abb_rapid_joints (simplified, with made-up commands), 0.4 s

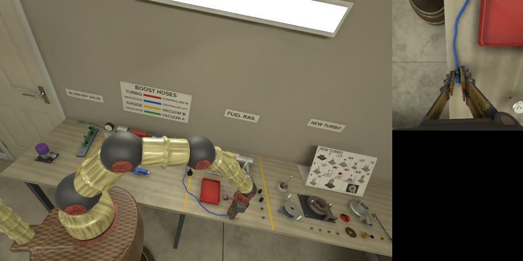R joints 81 40 47 53 0 39 19, 140 -663 871, 0 0 -100, 98 -18 0, 13. Torso joints 371. Base. Camera -298 -264 1867, 75 -16 -64, -9 -98 15
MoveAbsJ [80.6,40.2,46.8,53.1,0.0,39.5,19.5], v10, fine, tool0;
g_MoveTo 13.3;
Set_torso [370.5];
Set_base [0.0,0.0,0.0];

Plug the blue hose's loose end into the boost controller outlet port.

MoveAbsJ [80.5,39.3,46.9,53.7,0.0,39.7,19.6], v20, fine, tool0;
g_MoveTo 0.0;
Set_base [0.2,0.0,0.0];
